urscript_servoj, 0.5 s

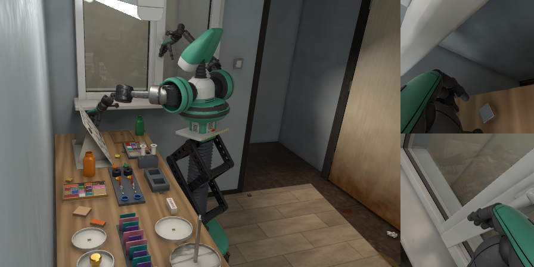R joints 108 44 -57 94 74 -108 43, 496 -200 522, 0 0 -100, 100 -1 0, 96, tips 15 -12 123, 21 106 124, 4 106 125, -12 107 122, -28 104 102. L joints 89 27 -114 53 62 -44 43, 687 264 65, -1 28 -96, -100 1 2, 31, tips 15 -15 124, 15 -78 125, 7 -44 74, -10 -40 66, -21 -39 59. Torso joints 301. Base. Camera -1209 1582 933, 56 -74 -36, -77 -63 9
servoj([1.8835, 0.7672, -0.9865, 1.6356, 1.2879, -1.8813, 0.7472]) # right
rq_move(0) # right
set_thumb([0.015, -0.012, 0.123]) # right
set_index([0.021, 0.106, 0.124]) # right
set_middle([0.004, 0.106, 0.125]) # right
set_ring([-0.012, 0.107, 0.122]) # right
set_little([-0.028, 0.104, 0.102]) # right
servoj([1.5458, 0.4652, -1.9885, 0.9331, 1.0906, -0.7666, 0.7491]) # left
rq_move(173) # left
set_thumb([0.015, -0.015, 0.124]) # left
set_index([0.015, -0.078, 0.125]) # left
set_middle([0.007, -0.044, 0.074]) # left
set_ring([-0.010, -0.040, 0.066]) # left
set_little([-0.021, -0.039, 0.059]) # left
set_torso([0.301])
set_base([0.000, 0.000, 0.0000])

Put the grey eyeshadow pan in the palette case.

servoj([1.8870, 0.7621, -0.9871, 1.6216, 1.2856, -1.8789, 0.7376]) # right
set_ring([-0.014, 0.115, 0.118]) # right
set_little([-0.028, 0.104, 0.103]) # right
servoj([1.5085, 0.4176, -2.0300, 0.8412, 1.1236, -0.6819, 0.7225]) # left
set_index([0.015, -0.079, 0.125]) # left
set_middle([0.007, -0.043, 0.073]) # left
set_torso([0.300])
set_base([0.000, 0.000, -0.0003])
